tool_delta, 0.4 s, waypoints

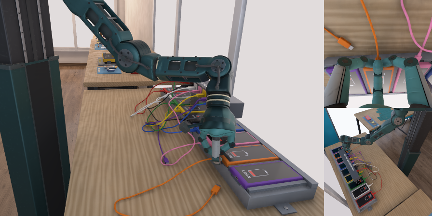R 175 372 590, 16 98 6, 31 -11 94, 15, tips 0 -14 138, 14 8 138, 15 -9 120. Base. Camera 412, 2 36 93, 100 -4 0

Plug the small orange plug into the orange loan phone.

R502499499500499500485t501522481i470488472m500500500 B500500500
